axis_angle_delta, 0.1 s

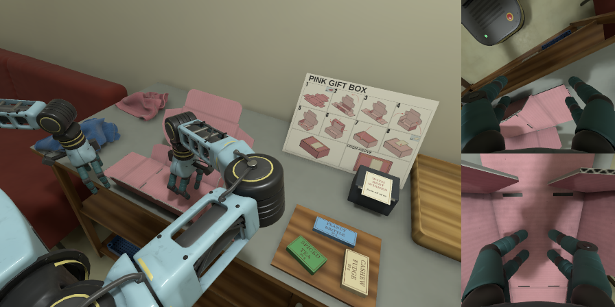R 487 -41 34, 0 0 -100, -100 0 0, 30, tips 19 -23 131, 19 23 131, -19 23 131, -19 -23 131. L 379 217 45, 13 -8 -99, 50 87 0, 92, tips 18 54 131, 19 -54 131, -19 -55 131, -19 54 131. Base. Camera 63 -389 614, 70 34 -63, 48 -88 5

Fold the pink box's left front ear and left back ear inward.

right position: -0.1 -0.2 0.0; rotation: 0.74 -0.66 0.10 0.1; gripper: 3.0; thumb: 0.0 0.0 -0.1; index: 0.0 0.0 0.0; middle: 0.0 0.0 0.0; ring: 0.0 0.0 0.0
left position: 0.1 -0.1 0.0; gripper: 9.2; thumb: 0.0 0.1 0.0; index: 0.0 0.0 0.0; middle: 0.0 0.0 0.0; ring: 0.0 0.0 0.0
base: 0.0 0.0 0.0
